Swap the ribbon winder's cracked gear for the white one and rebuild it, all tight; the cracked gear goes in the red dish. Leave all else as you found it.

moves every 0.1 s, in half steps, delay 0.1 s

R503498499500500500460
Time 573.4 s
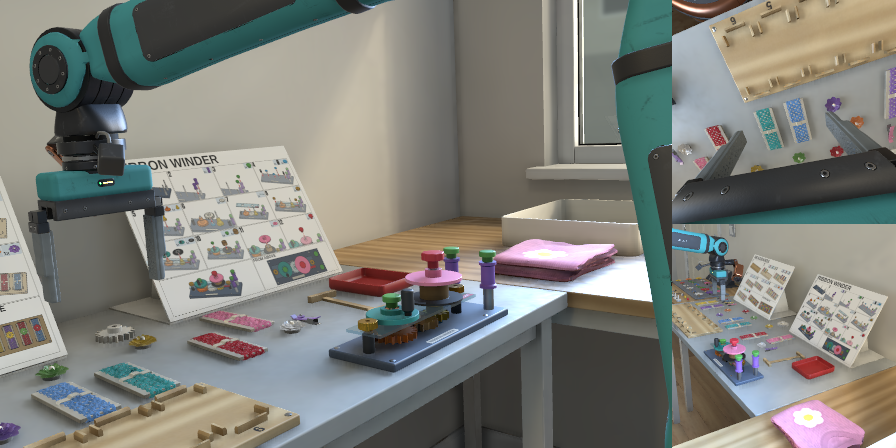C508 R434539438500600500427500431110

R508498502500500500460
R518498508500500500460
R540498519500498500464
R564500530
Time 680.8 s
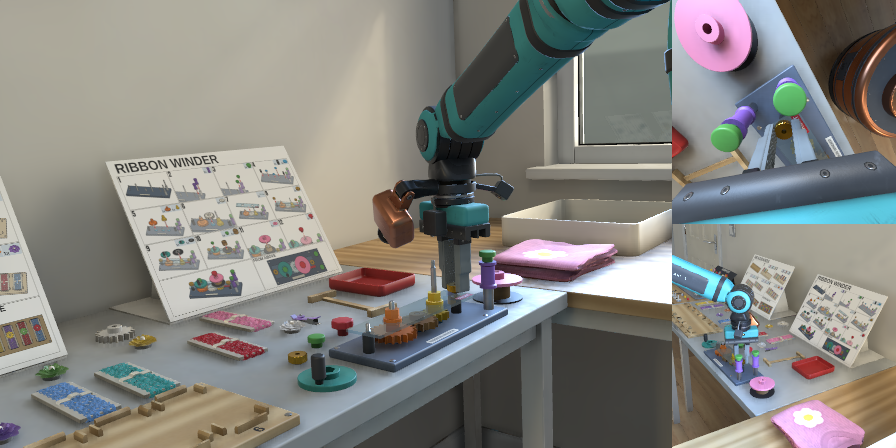C508 R541563509500600500557500418022

R501496498500386500500
R501498498500414500500
R501498498500448500500
R501498498500476500513
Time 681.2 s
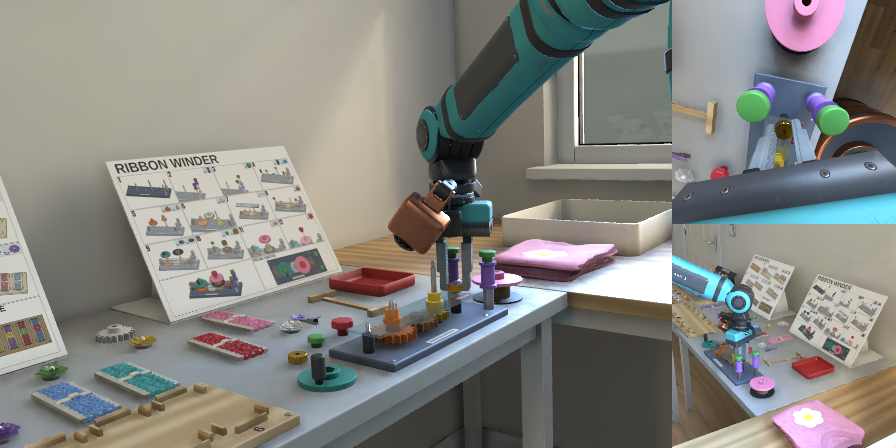C508 R541563509500600500597500475022

R501498498500492500500
hold
hold
R499496497
R499496497500528500500
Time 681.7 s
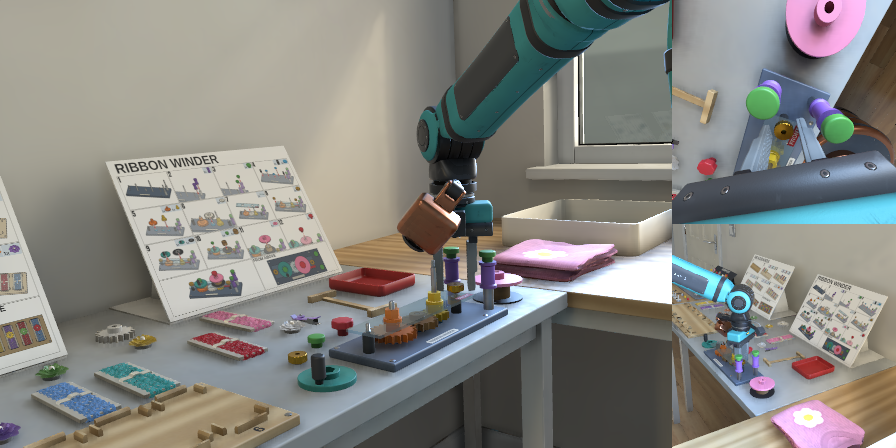C508 R541563509500600500599500485035

R499496497500572500500
R501498498500610500500
R501498498500628500500
R501498496500630500500
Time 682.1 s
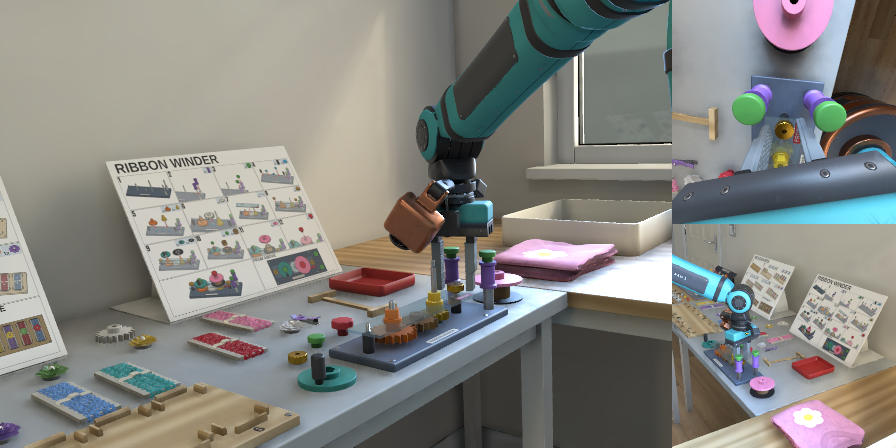C508 R541563509500600500583500444035

R499496496500632500500
R499496496500632500500
R501496498502632501500
R501498498502630501500
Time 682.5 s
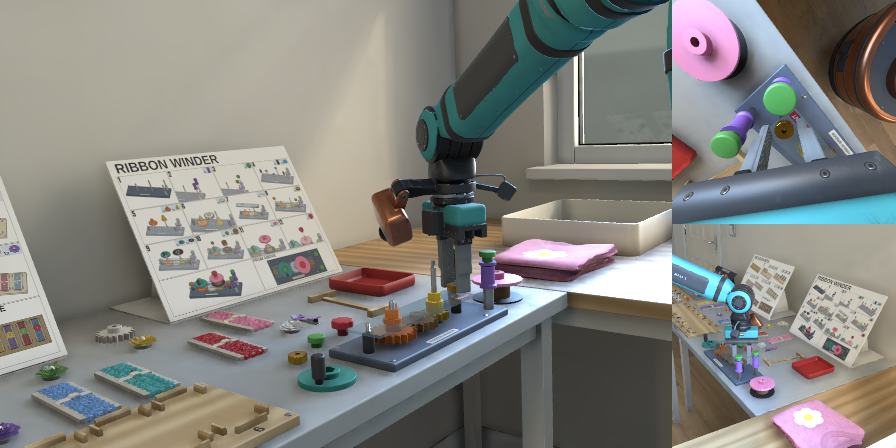C508 R541563509500600499516499401035

R501498498502630501500
R499498497500632500500
R499498497500632500500
R501496498500632500500
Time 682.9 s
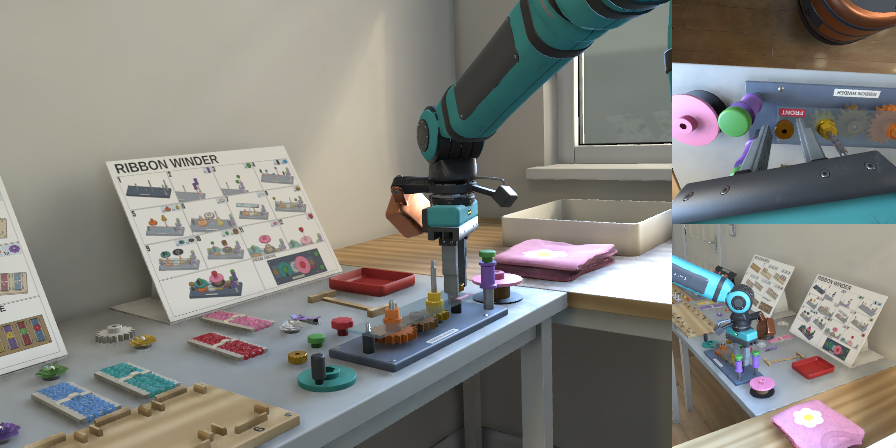C508 R541563509500600500439500421035

R501496498501630498500
R501496498501632498500
R499498497500632500500
R499498497500632500500
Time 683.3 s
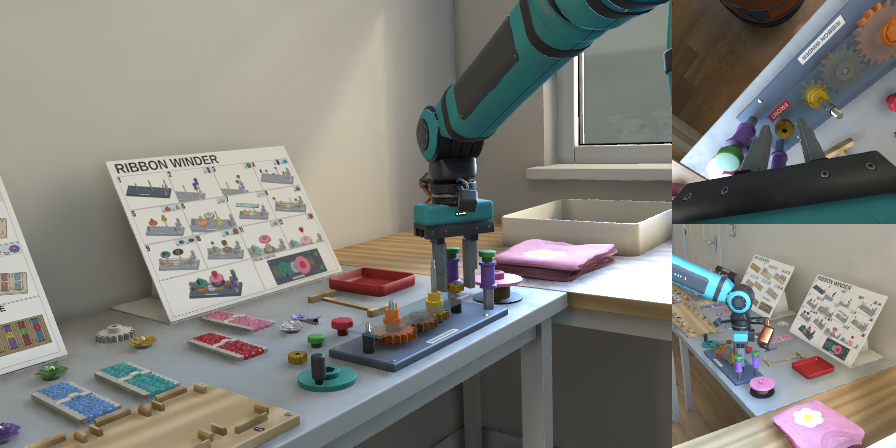C508 R541563509500600500400500490035

R501498498500630500500
R501498498501630498500
R501498498501632498500
R499496497500632500500
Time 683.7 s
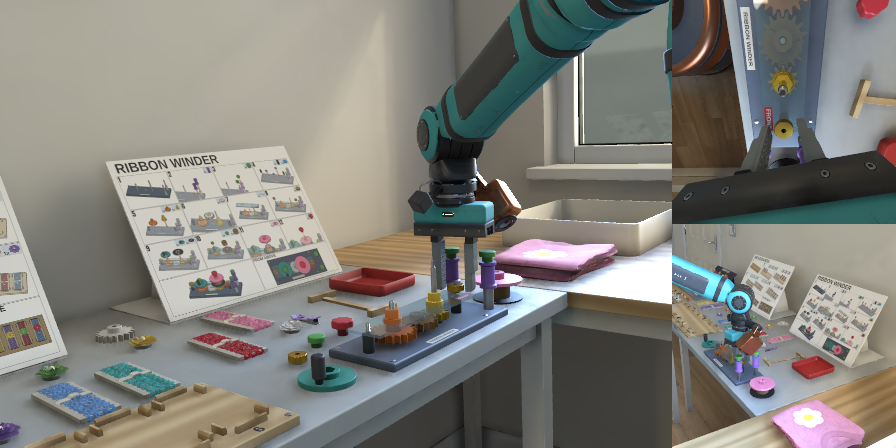C508 R541563509500600500424500565035

R499496497500632500500
R501496498500630500500
R501498498500630500500
R501498498500632500500
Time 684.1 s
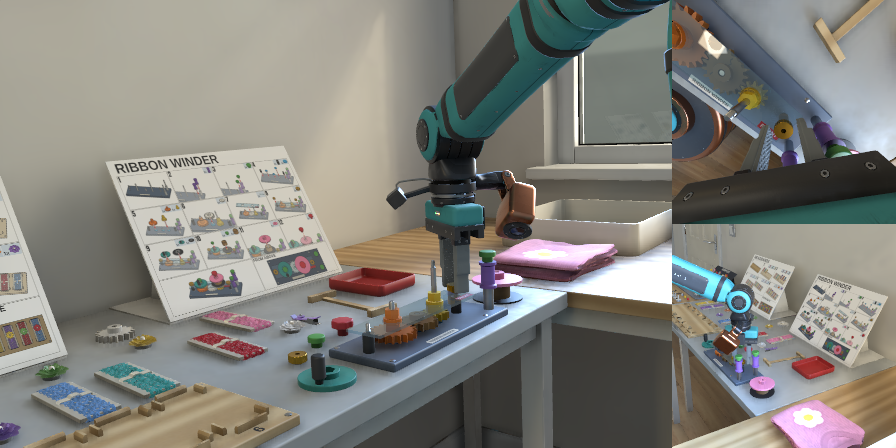C508 R541563509500600500496500600035

R499498497500632500500
R499496497500624500500
R501498498500598500500
R501498498500566500500
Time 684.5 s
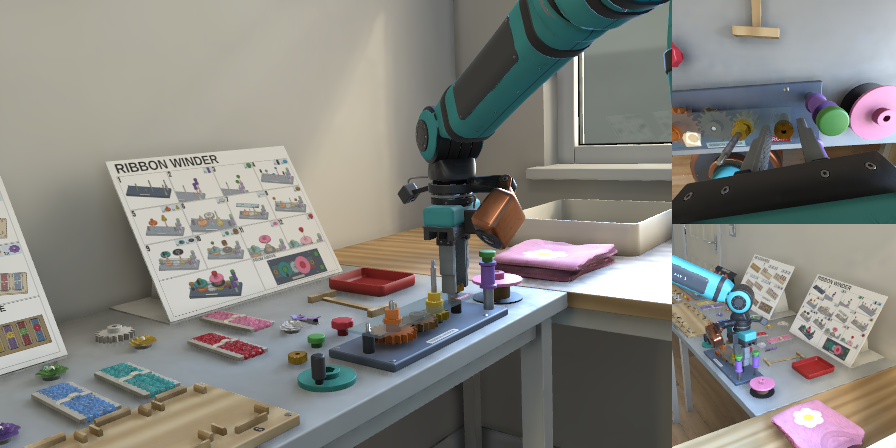C508 R541563509500600500568500573035

R501498498500534500500
R499496497500512500465
hold
hold
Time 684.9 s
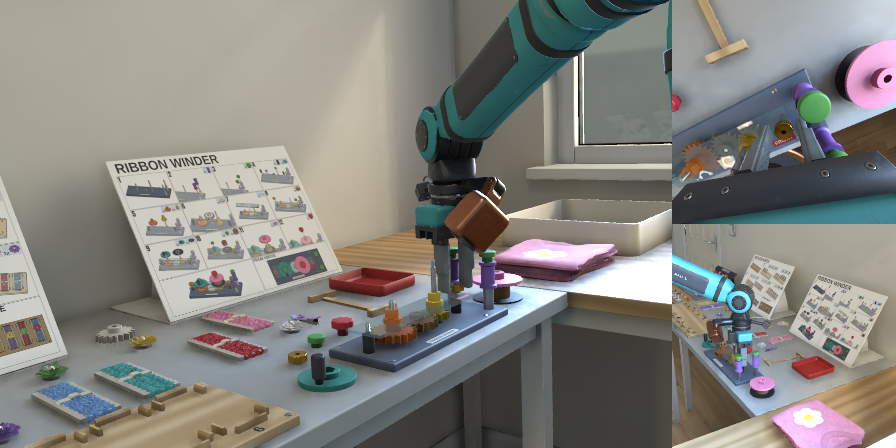C508 R541563509500600500582500557025

hold
hold
hold
R501496496500456500500
R501496496500410500500
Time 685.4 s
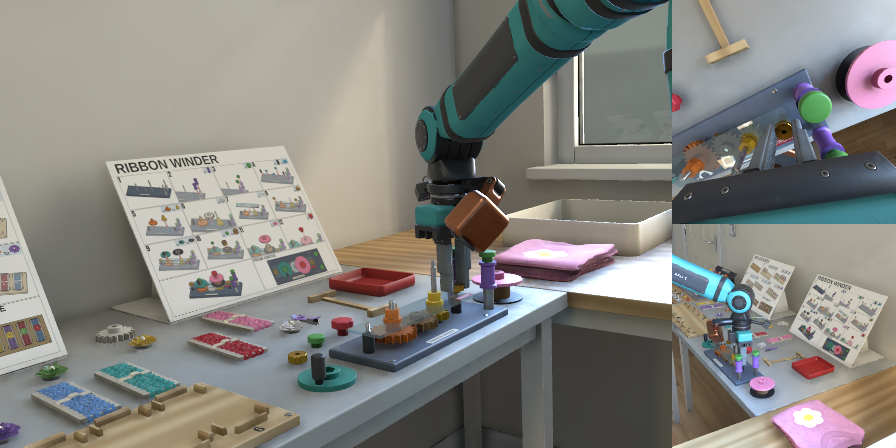C508 R541563509500600500581500558022

R501496496500376500500
R501496498500370500500
R501496498500368500500
R501496498500368500500
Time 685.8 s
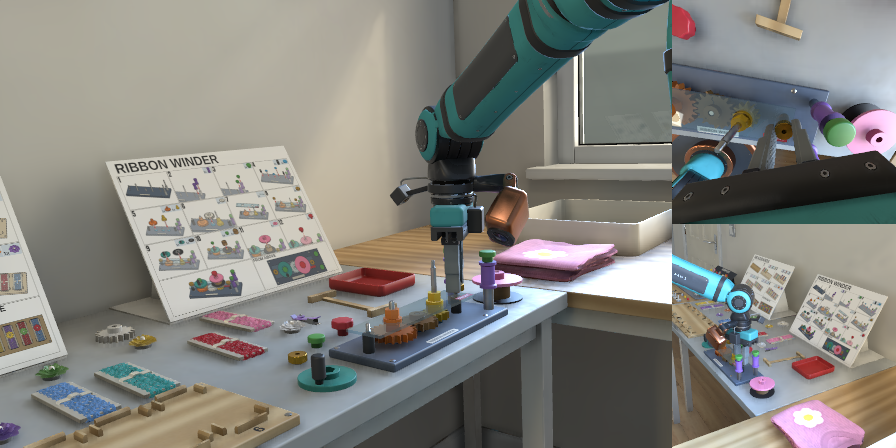C508 R541563509500600500523500597022

R503496499500368500500
R503496499500368500500
R503496499500368500500
R503496499500368500500
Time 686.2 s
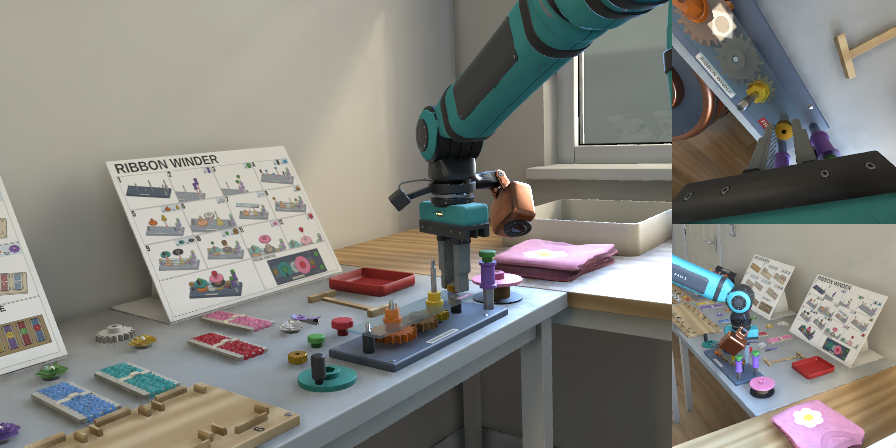C508 R541563509500600500445500583022

R501496498502368501500
R500496500502368501500
R500496500502368501500
R500496500502368501500
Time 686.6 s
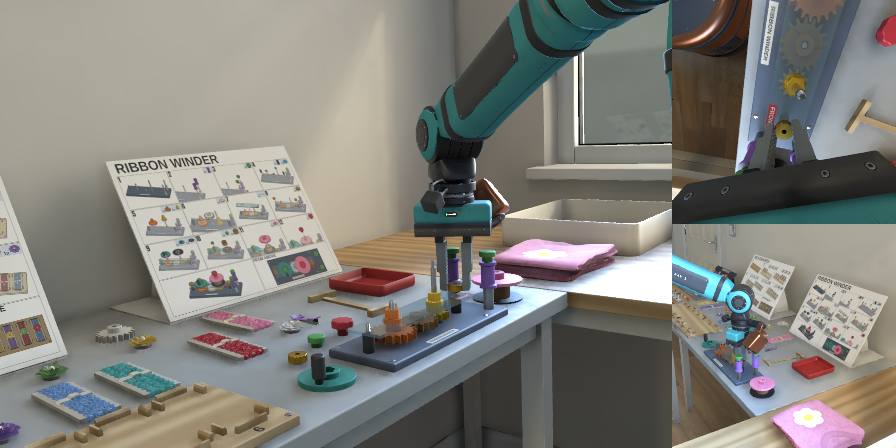C508 R541563509500600499401500517022

R500496500502368501500
R500496500502368501500
R500496500502368501500
R500496500500368500500
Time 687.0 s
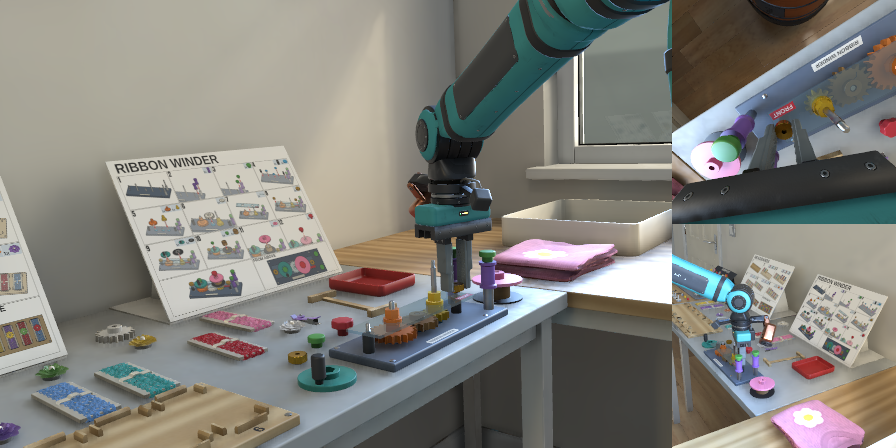C508 R541563509500600500427500432022

R500496500500368500500
R500496500499368502500
R500496500499368502500
R498496499499368502500
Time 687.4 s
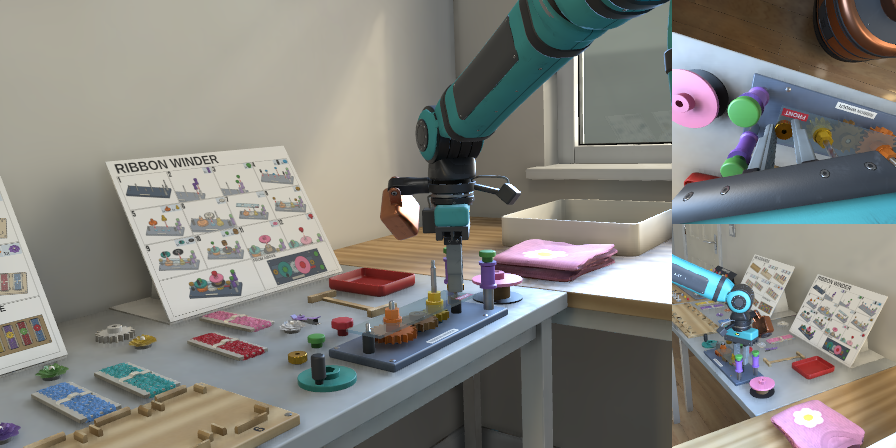C508 R541563509500600500499500400022

R499496497500368500500
R499496497500368500500
R499496497500368500500
R499496497500368500500
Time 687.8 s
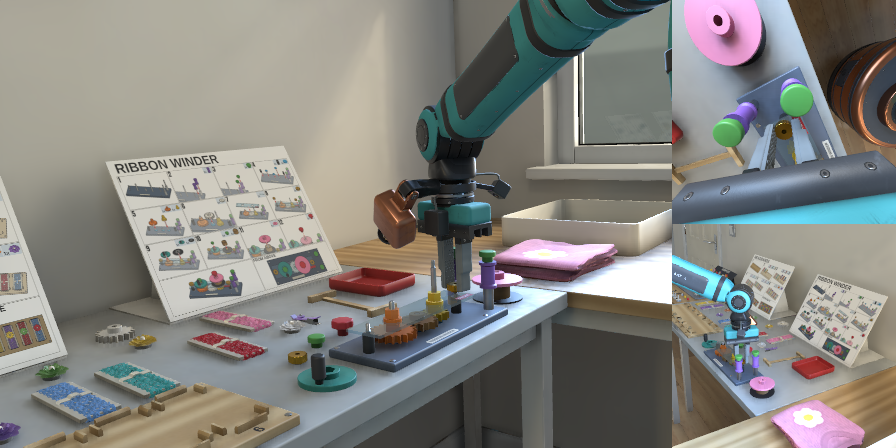C508 R541563509500600500572500431022

R499496497500386500500
R501496498500414500500
R501496498500448500500
R501496498500476500513
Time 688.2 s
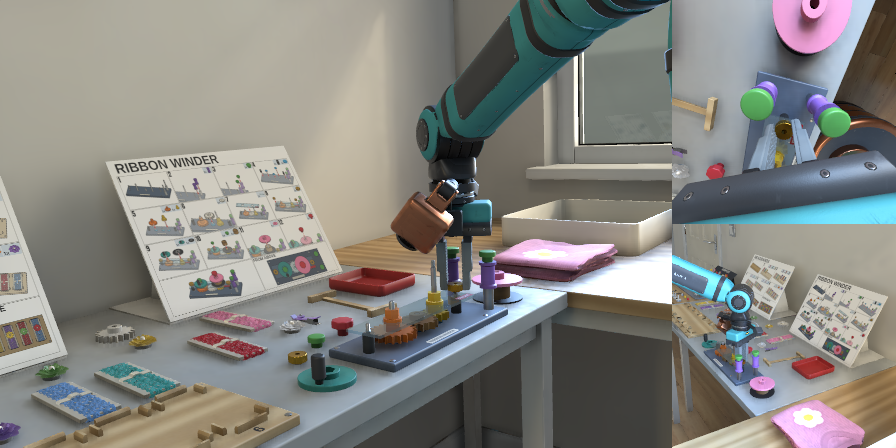C508 R541563509500600500598500482022

hold
hold
R499498497500528500500
R499498497500572500500
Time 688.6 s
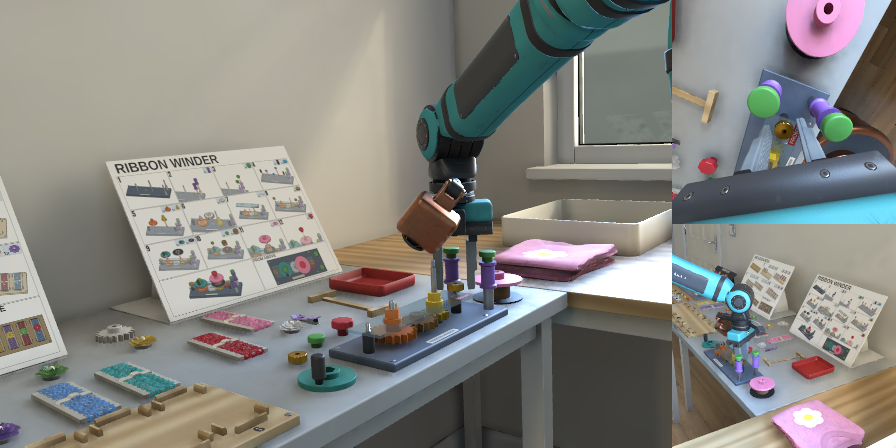C508 R541562509500600500598500482035

R499498496500610500500
R501498496500628500500
R501498496500630500500
R501498498500632500500
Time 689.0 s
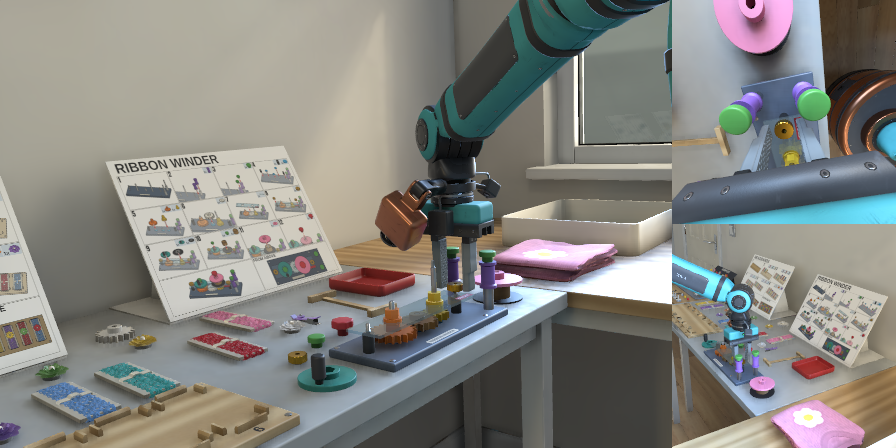C508 R541562509500600500570500428035

R501498498500632500500
R501496498502632501500
R499496497502632501500
R499496497502630501500
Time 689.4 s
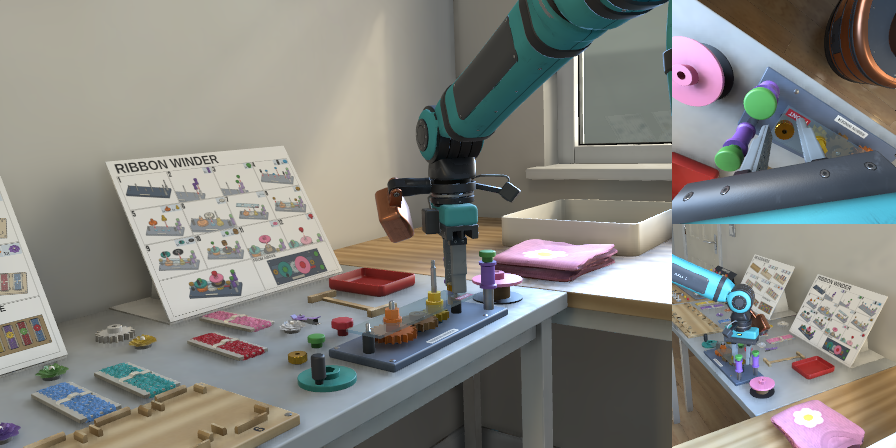C508 R541563509500600500495500400035

R499498497500630500500
R501498498500630500500
R501498498500632500500
R501496498500632500500
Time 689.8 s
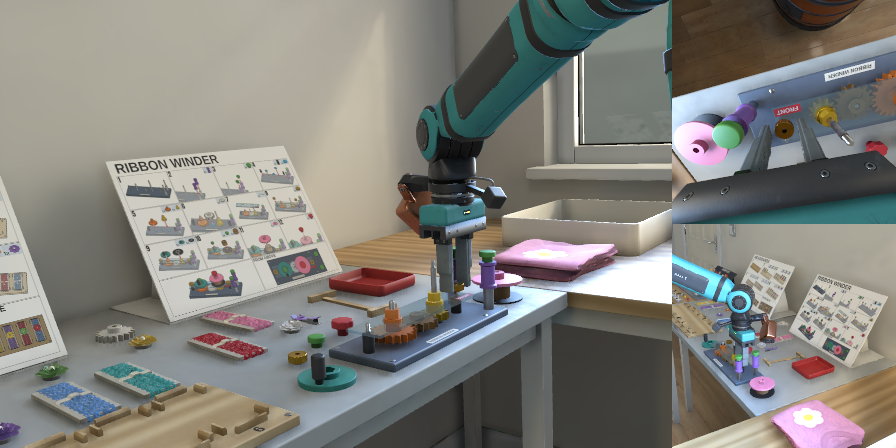C508 R541563509500600500418500443035

R499496497501632498500
R499498497501632498500
R499498496501632498500
R501498496500632500500
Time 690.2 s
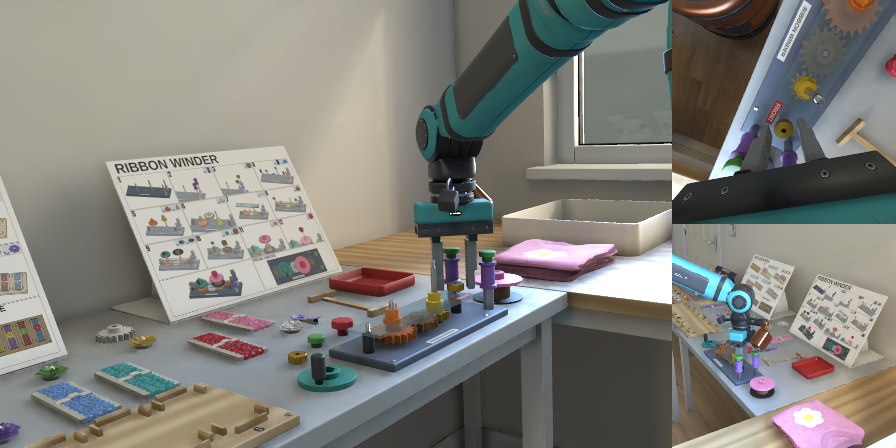C508 R541563509500600500402500521035

R501496498500630500500
R501498498500630500500
R501498498501630498500
R501498498501632498500
